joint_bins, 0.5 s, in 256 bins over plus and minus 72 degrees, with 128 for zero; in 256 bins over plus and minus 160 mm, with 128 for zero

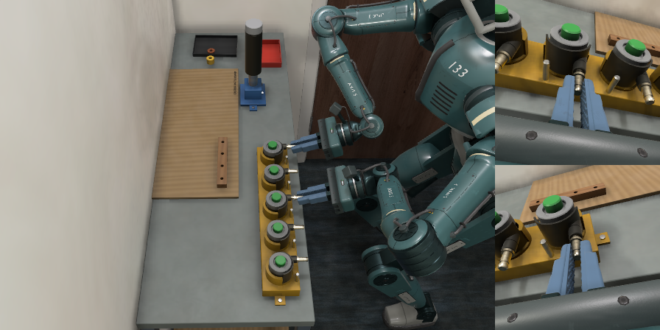R joints 85 6 -127 117 8 -102 -51, 445 -12 55, 94 1 -34, 1 -100 0, 9. L joints 75 45 -123 131 -19 -90 -65, 443 164 56, 94 0 -33, 0 -100 0, 9. Torso joints 311. Base. Camera 597 917 1049, -1 -66 -75, -100 2 0

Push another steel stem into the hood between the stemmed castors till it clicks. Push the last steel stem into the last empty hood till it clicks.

128 129 128 123 128 133 127 1 129 128 130 123 131 134 128 0 128 128 128 128
